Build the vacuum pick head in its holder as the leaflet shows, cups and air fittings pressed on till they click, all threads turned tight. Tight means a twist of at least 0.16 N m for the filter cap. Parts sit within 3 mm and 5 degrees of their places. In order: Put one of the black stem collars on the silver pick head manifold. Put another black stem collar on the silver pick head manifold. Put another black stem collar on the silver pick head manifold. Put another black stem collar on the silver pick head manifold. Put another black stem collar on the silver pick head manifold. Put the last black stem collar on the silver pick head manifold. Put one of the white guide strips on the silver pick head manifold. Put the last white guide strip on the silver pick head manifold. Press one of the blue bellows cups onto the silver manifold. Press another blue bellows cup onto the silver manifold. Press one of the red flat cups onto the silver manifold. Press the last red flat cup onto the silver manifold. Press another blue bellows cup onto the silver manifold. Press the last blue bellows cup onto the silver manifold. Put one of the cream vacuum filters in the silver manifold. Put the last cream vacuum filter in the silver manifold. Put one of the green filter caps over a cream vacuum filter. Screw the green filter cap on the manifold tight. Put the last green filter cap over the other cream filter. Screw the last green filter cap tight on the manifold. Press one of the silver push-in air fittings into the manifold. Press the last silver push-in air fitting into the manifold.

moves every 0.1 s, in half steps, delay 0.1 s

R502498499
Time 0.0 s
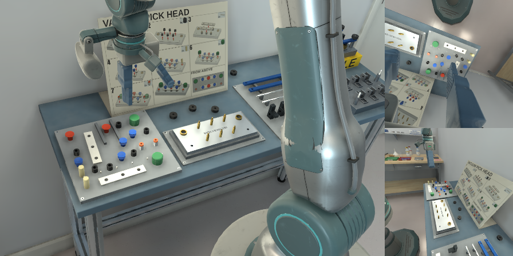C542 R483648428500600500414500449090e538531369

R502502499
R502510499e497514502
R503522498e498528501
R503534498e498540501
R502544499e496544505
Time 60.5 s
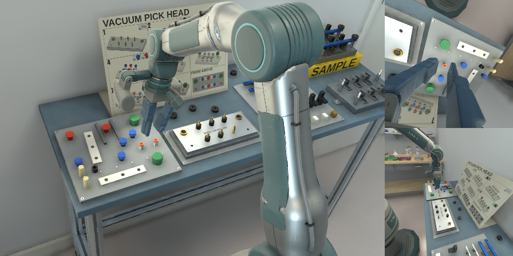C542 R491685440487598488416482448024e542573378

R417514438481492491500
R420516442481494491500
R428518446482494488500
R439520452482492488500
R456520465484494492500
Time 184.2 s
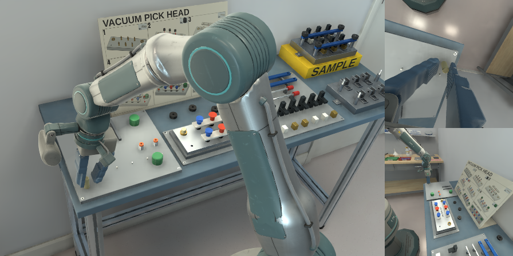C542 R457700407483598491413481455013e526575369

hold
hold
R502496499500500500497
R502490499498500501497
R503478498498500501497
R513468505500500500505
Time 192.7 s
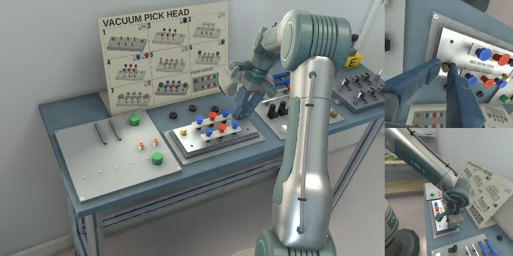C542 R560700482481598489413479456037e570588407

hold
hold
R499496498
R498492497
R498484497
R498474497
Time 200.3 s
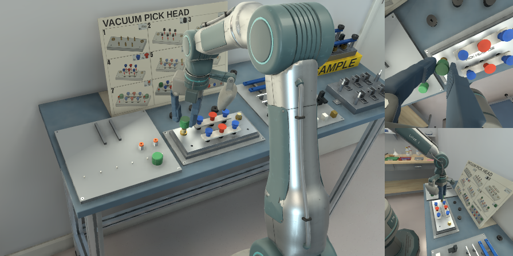C542 R523691460500600499597500476028e550574385

R500506497
hold
hold
R499498498
hold
hold
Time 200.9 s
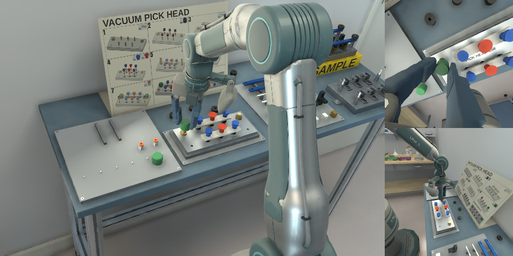C542 R523693460500600499597500475028e550574386

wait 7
R498500497500498500500
R495504496
R495512496
R499516498
R500512497
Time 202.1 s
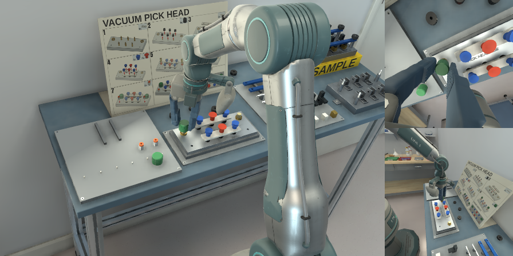C542 R522695459500600499597500476028e549575387

R500508497
R500508497
R500508500
R500506497
hold
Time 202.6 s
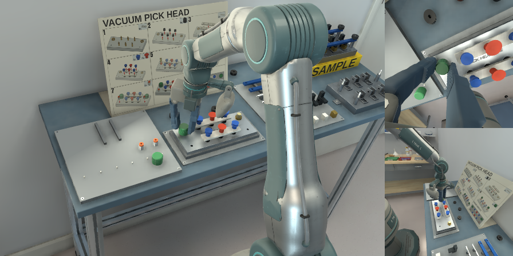C542 R522697459500600499597500476028e549576388

hold
R498504494499528498490
R497502490499556498500
R495502489500578500500
R492502489500594500500
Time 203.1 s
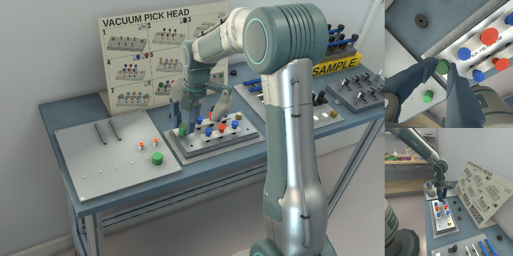C542 R522697458499600500582500443028e549575387

R489502488500602500500
R488502489498604501500
R487502492498604501500
R485502493498602501500
R485502496497602502500
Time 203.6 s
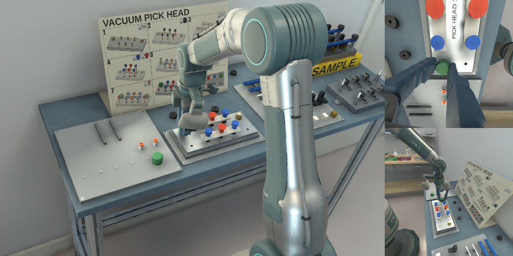C542 R519697457500600501499501400028e548575386

R484502499497602502500
R484502502500602503500
R486502505500602503500
R487502506500602503500
R489502508500604503500
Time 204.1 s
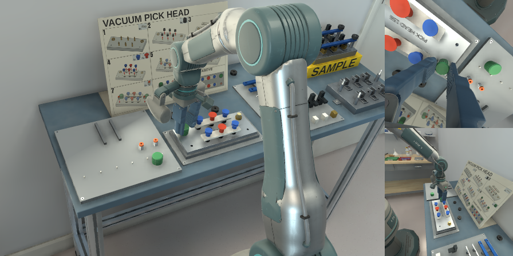C542 R516697458501600501423501436028e546576387

R490502510501604504500
R493502510502602503500
R496502512502602503500
R498502511502602503500
R501502512501602502500
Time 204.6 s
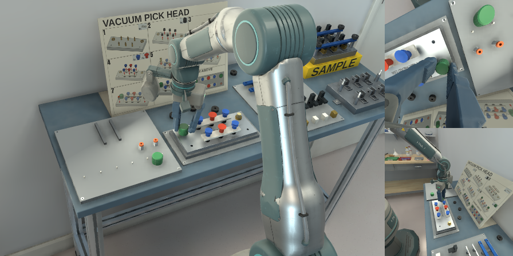C542 R515697461501600500404501528028e545578389

R503502510503604500500
R506502508504604502500
R507502507503604500500
R509502506503604500500
R510502503503600500500
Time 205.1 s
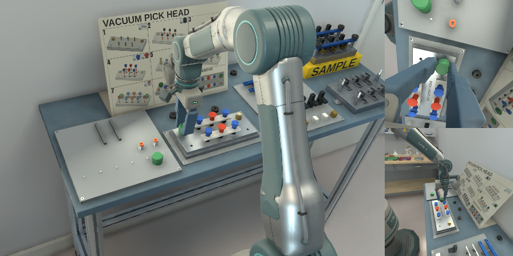C542 R518697464501600499479501598028e546579391

R510502500503590500500
R509502499502578499500
R506502498502558499500
R503502498502540499500
R502502499502522499500
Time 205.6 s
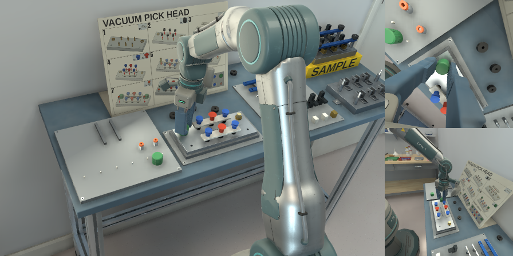C542 R520697464500600499541501591028e548578391

hold
hold
R500502500502500499510
R500502500502500499507
hold
hold
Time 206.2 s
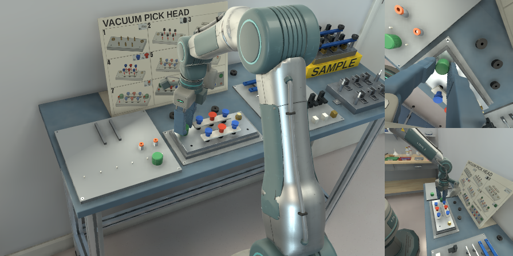C542 R520697464500600499543501590034e548578391

R500496497
R500492500502494499500
R500488503502486499500
R497484502500466500500
R492482503500444500500
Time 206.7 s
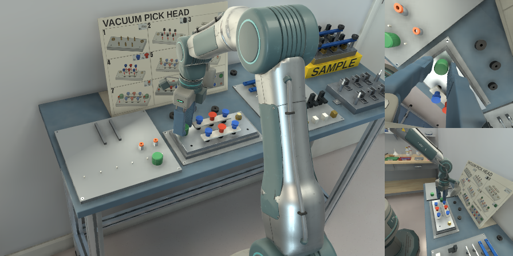C542 R520697465501600500536500593035e547578391

R487484502500420500500
R484486499500402500500
R484492494500394500500
R484496492501392502500
R486498488498392501500
